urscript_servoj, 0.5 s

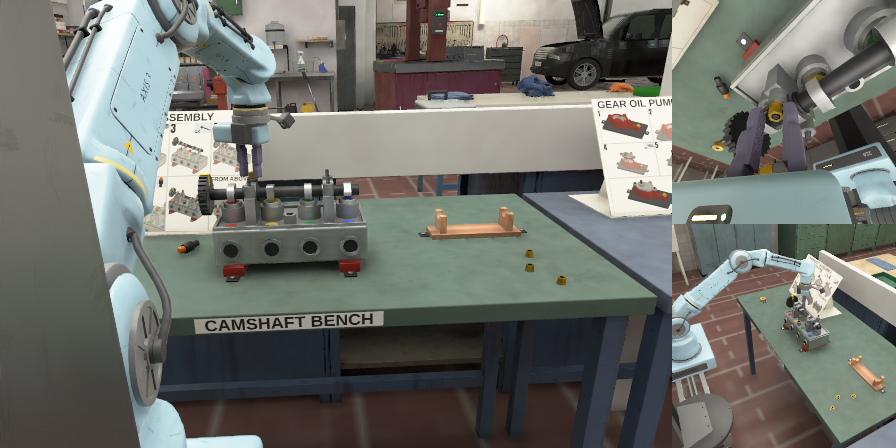R joints -5 52 -23 59 -6 86 169, 713 -57 175, -1 1 -100, -49 -87 0, 20. Torso joints 502. Base. Camera -208 -170 395, 94 -4 -34, -5 -100 -2
servoj([-0.0864, 0.9162, -0.3977, 1.0238, -0.1040, 1.5048, 2.9422])
rq_move(185)
set_torso([0.502])
set_base([0.000, 0.000, 0.0000])

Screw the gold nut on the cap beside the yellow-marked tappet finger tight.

servoj([0.0024, 0.9223, -0.2033, 0.9703, -0.2653, 1.5115, 2.1051])
set_base([0.000, 0.000, -0.0003])
